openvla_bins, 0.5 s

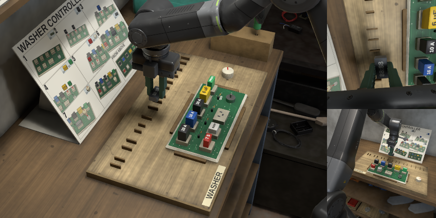R -19 -45 1289, 0 75 66, 93 25 -28, 23. Base. Camera 918, 0 -75 -66

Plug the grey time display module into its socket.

217 133 114 128 128 128 0 128 128 128
